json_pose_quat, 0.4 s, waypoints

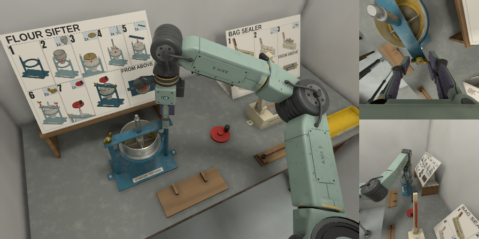R 731 18 215, 0 0 -100, 76 -65 0, 44. Base. Camera 343 288 756, 50 -42 -76, -60 -80 4
{"arm": {"position": [0.731, 0.018, 0.215], "rotation": [0.001, -0.907, -0.421, 0.000], "gripper": 0.044}, "base": [0.000, 0.000, 0.000]}

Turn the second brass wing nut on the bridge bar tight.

{"arm": {"position": [0.732, 0.017, 0.215], "rotation": [0.000, -0.610, -0.793, 0.000], "gripper": 0.004}}
